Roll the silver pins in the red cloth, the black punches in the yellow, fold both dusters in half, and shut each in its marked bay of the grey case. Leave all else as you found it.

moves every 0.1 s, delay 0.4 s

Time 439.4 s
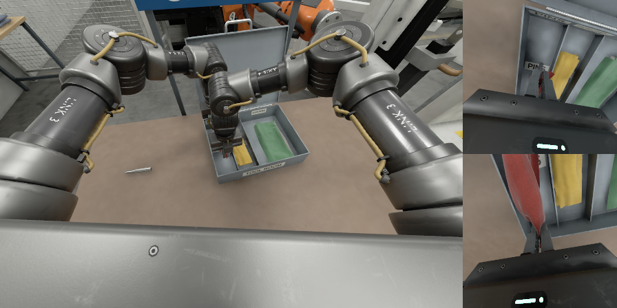C558 R495636331499600500596501528006e551541327 L484636371500600500596500528007e441544333 E502558

R507498500500486500500e504493499 L489499492500486500500e486492499
R507498500500486500500 L489498490500485500500e485494499
R506498501500486500500 L489498490500486500500e484496499
R506501500500486500500 L489500488499486500500e484500499
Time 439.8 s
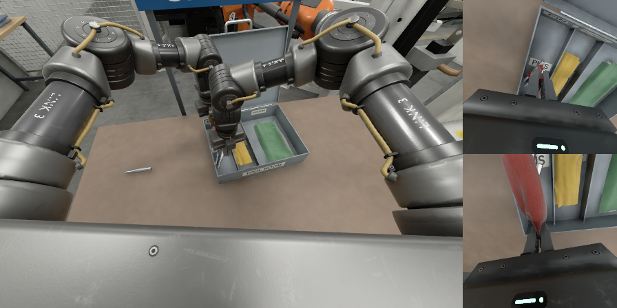C558 R497632331499600500591501543006e553537327 L480632368500600500591500542007e435541333 E502558

R505500501500486500500 L489499489499486500500e485494498
R505499502500486500490 L490500488500486500500e487494498
R505500501500486500500 L490500487500486500500e485498498
R504499501500485500500 L490499487500486500500e484501498
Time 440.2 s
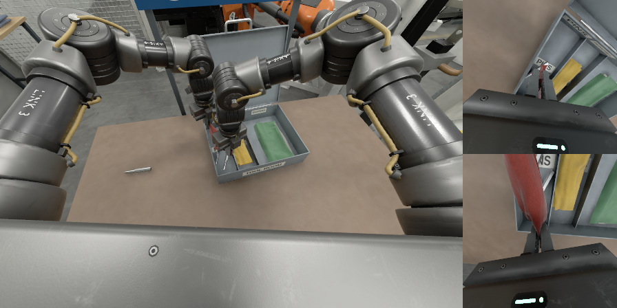C558 R500632331499600500580501560006e555535327 L475631364500600500580500560007e428540333 E502558

R503500502500485500500 L490500487500486500500e486502498
R502500503500486500500 L490500486500486500500
R502500503500486500500 L491500487500486500500
R503499503501486500500 L492500486499486500500e490494497
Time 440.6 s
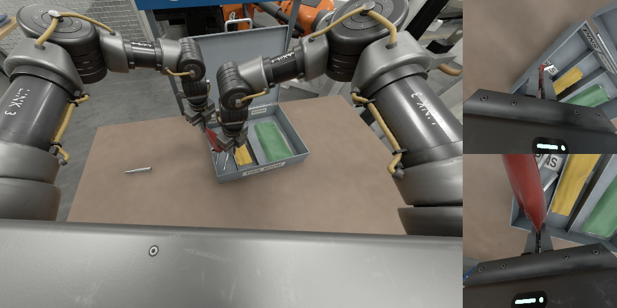C558 R502632332500600499566501576005e556533327 L471631359500600500566500575006e421538332 E502558

R503500503501486500500 L492500485499486500500e492491497
R502500503500486500500 L493499485500486500500
R500499504500486500500 L493499485500486500500
R499499505500485500500 L493500485500486500500
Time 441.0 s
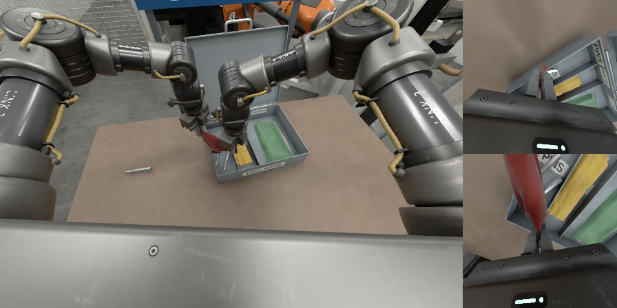C558 R503632333500600500548500587005e556532326 L467632353500600500548500588006e416538330 E502558

R499500504500486500500 L494500485500486500495
R500500503500489500500 L496500488500489500500
hold
L500500498
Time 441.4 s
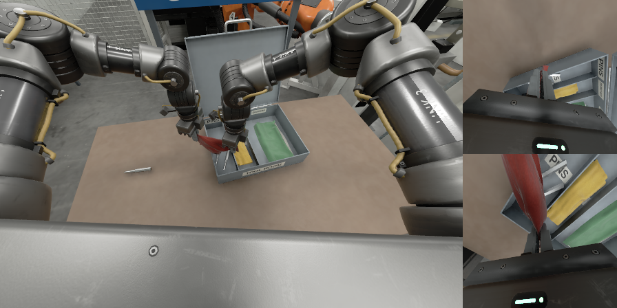C558 R503632335500600500529500596005e556531326 L464631346500600500529500596004e411537329 E502558

hold
hold
hold
hold
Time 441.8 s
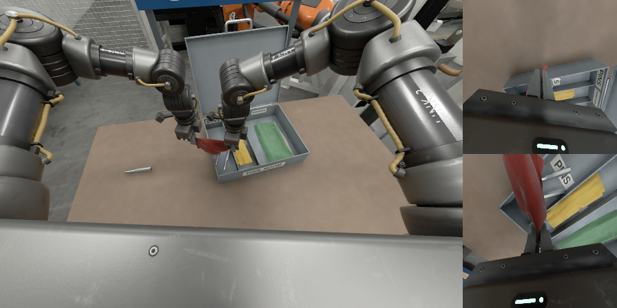C558 R503632335500600500520500598005e555530326 L463631343500600500520500598002e409538329 E502558

B500500504
B498500516
B496500534
R498500499500499500500 L498499499 B495500551
L496499498 B494500562
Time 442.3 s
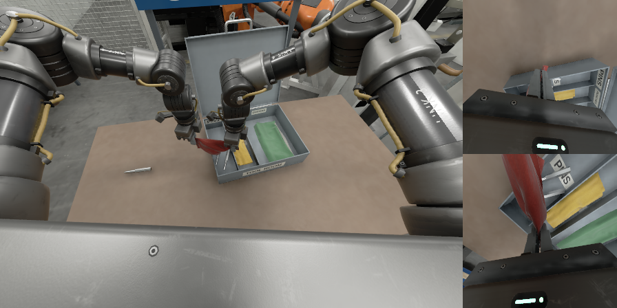C558 R503632335500600500520500598005e555530326 L463631343500600500520500598002e409538329 E502558

R497500499 B493500567
L499500499500499500500 B493500567
B494500562
R502499500 B495500552
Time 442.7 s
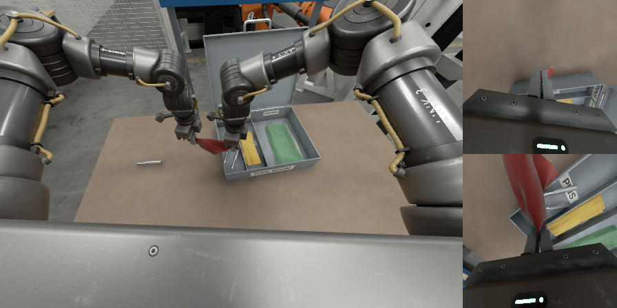C558 R503632335499600499519501598005e555530326 L463631343500600500520500598002e409538329 E502558

B496500536
L501500501 B498500518
R502500500 L502500501
L504500501
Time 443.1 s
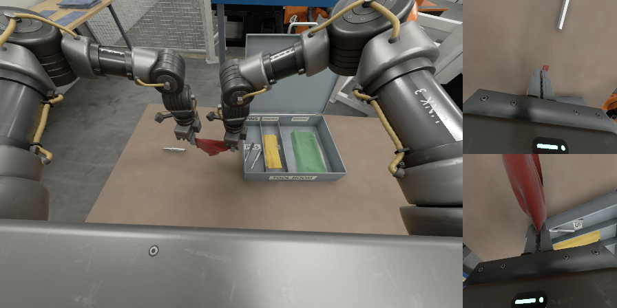C558 R503632335500600500519500598005e555530326 L463631343500600500519500598002e409538329 E502558

hold
R501500500
hold
hold
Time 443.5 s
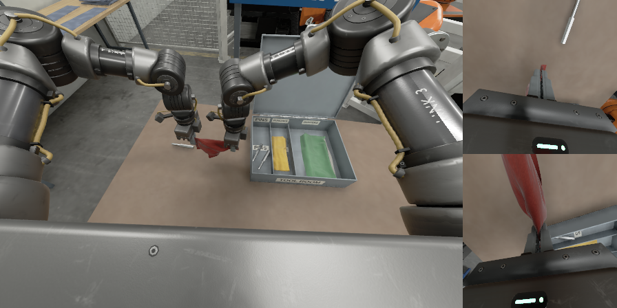C558 R503632335500600500519500598005e555530326 L463631343500600500519500598002e409538329 E502558

hold
hold
hold
hold
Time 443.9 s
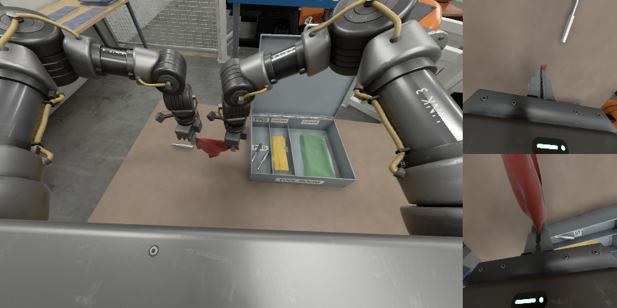C558 R503632335500600500519500598005e556530326 L463631343500600500519500598002e410538329 E502558

R500500500500500500525
R500500500
hold
hold
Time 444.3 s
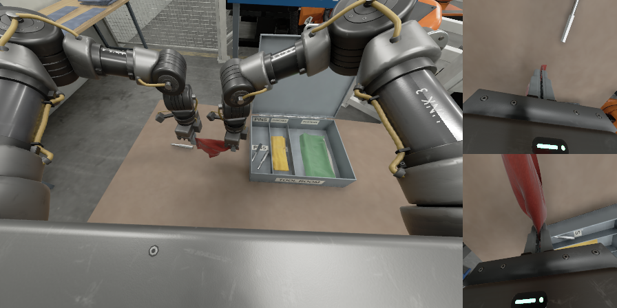C558 R503632335500600500519501598005e555530326 L463631343500600500519500598002e409538329 E502558

hold
hold
R501499499500500500506 L500498500
R505500499 L500495500
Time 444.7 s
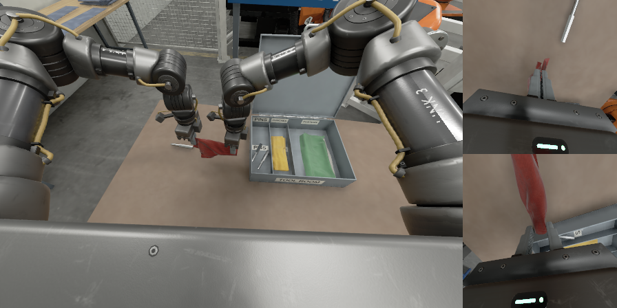C558 R503632335500600499519501598030e556530326 L463631343500600500519500598002e409538329 E502558

R512499497 L501489500
R522498493 L505480500e507478498
R529497489 L509472500e510470497
R532497486500501500500 L511468500e509471496
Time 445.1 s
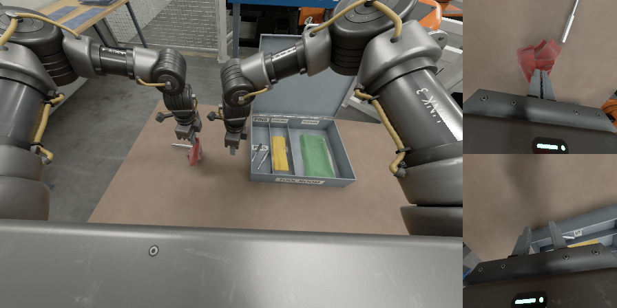C558 R504632335500600500519501598036e557530326 L463631343500600500519500598002e410537329 E502558

R531497484500502500500 L511469500
R529498482500504500500 L510469501e509474495
R527498480500506500497 L509470501e511469493
R526498478500507499500 L509469501e510471492
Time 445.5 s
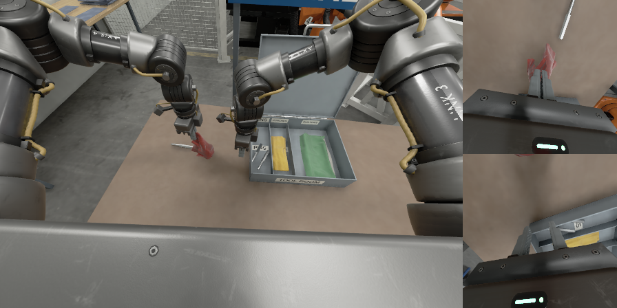C558 R515631331499600500520500598036e567528326 L466621344500600500519500598002e412528328 E502558

R526498477500508499500 L510468500e509476492
R526499478499508500500 L510469500
R526499478499507500500 L510470501
R526499478500507500500 L510470501e512472489
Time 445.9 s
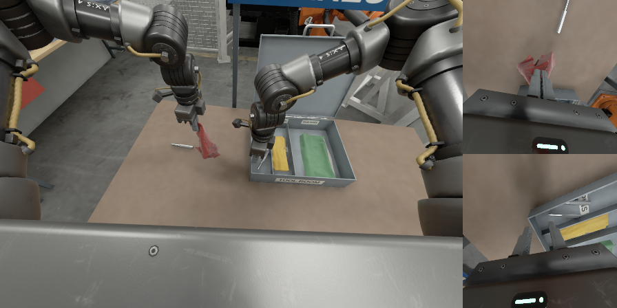C558 R527630323500600500528500596033e578527325 L470608344500600500519500598002e416516325 E502558

R523499481500506500500 L509473501e512472488
R514499489500504500500 L505483500
hold
hold
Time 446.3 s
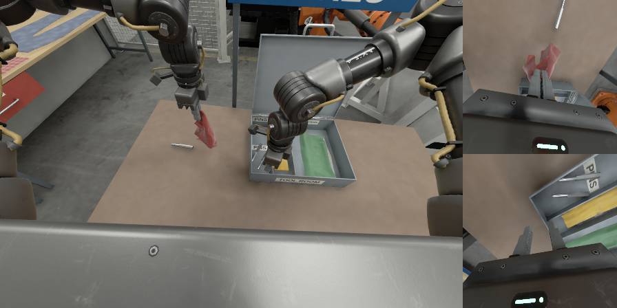C558 R537630314499600500538500593033e588526323 L474595344500600500519500598002e420506321 E502558

R498500501
hold
hold
hold
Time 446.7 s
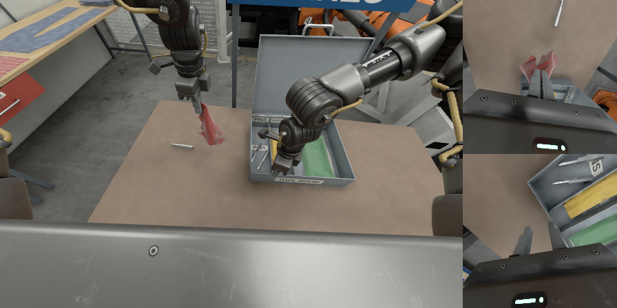C558 R541629311499600500541500591033e591526322 L475590344500600500519500598002e421502320 E502558

hold
hold
hold
hold
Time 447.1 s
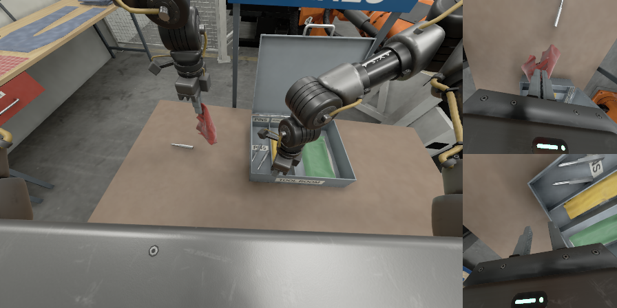C558 R541629311499600500541500591033e591526322 L475590344500600500519500598002e421503320 E502558

hold
hold
hold
L500500500
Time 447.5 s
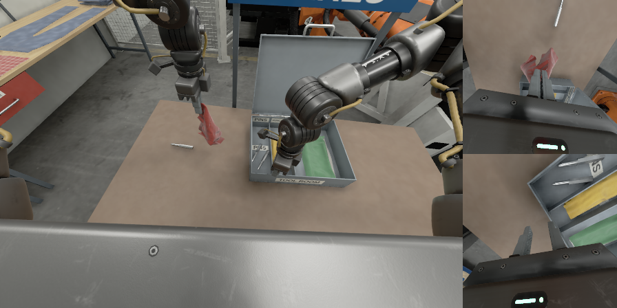C558 R541629311499600500541500591033e591526322 L475591344500600500519500598002e421503319 E502558

hold
hold
hold
hold
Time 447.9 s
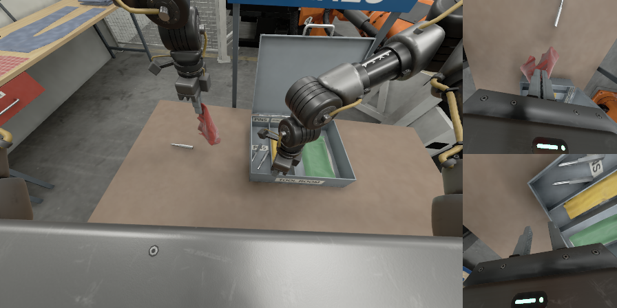C558 R541629311499600500541500591033e591526322 L475591344500600500519500598002e421503319 E502558

hold
hold
hold
hold
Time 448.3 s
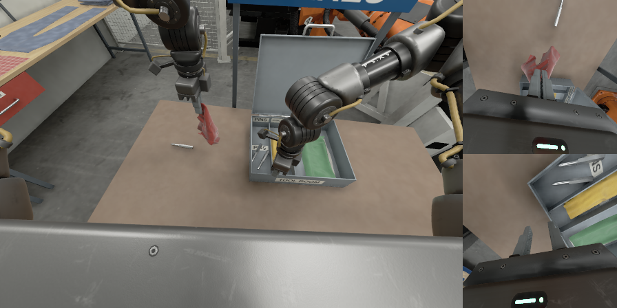C558 R541629311499600500541500591033e591526322 L475591344500600500519500598002e421503319 E502558

hold
hold
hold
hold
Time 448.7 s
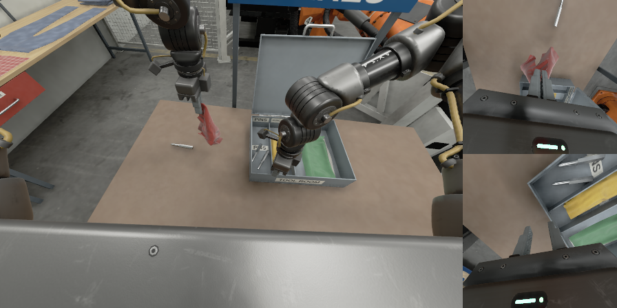C558 R541629311499600500541500591033e591526322 L475591344500600500519500598002e421503319 E502558

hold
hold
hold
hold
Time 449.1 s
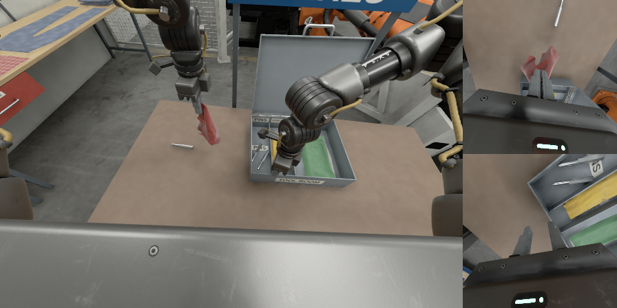C558 R541629311499600500541500591033e591526322 L475591344500600500519500598002e421503319 E502558

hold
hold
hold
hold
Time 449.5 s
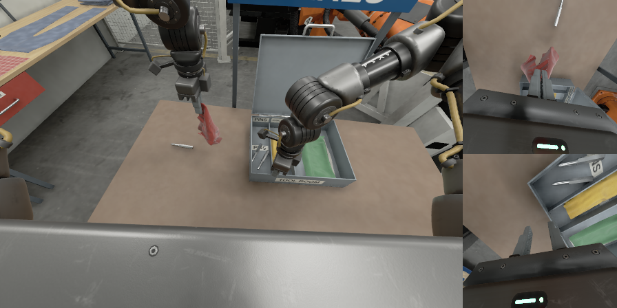C558 R541629311499600500541500591033e591526322 L475591344500600500519500598002e421503319 E502558

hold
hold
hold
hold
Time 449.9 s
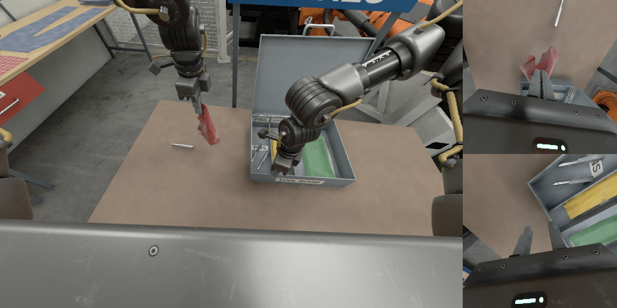C558 R541629311499600500541500591033e591526322 L475591344500600500519500598002e421503319 E502558

L501502498
L504510489
L507520480
L508525475
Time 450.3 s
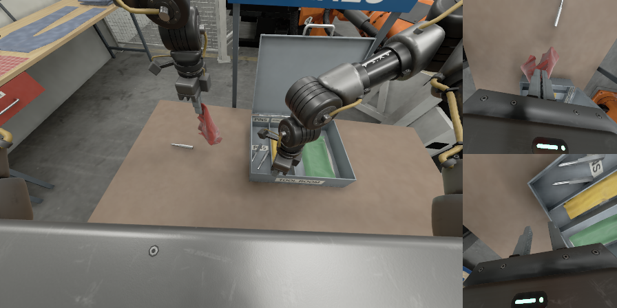C558 R541629311499600500541500591033e591526322 L475591344500600500519500598002e421503319 E502558

L509525474
L509525473
L509526473
L509526475e512513507
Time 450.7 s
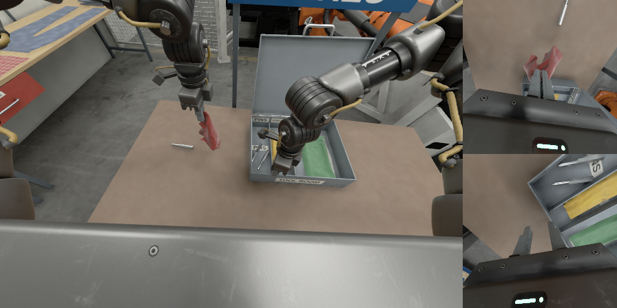C558 R541629311499600500541500591033e591526322 L478598338500600500519500598002e422506322 E502558

L508526476
L506525482
L504523489
L502524495
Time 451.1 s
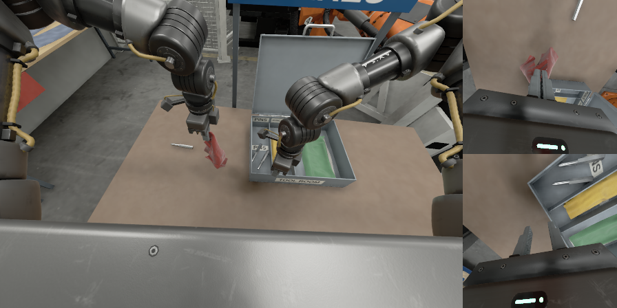C558 R541629311499600500541500591033e591526322 L482608327500600500519500598002e426512325 E502558

L500523499
L498523501
L495522503
L493521505
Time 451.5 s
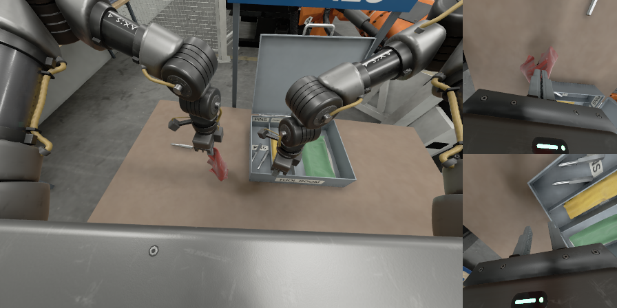C558 R541629311499600500541500591033e591526322 L483619321500600500519500598002e430520328 E502558

L492520507
L491520507
L490519507e494513502
L490519508e492512502
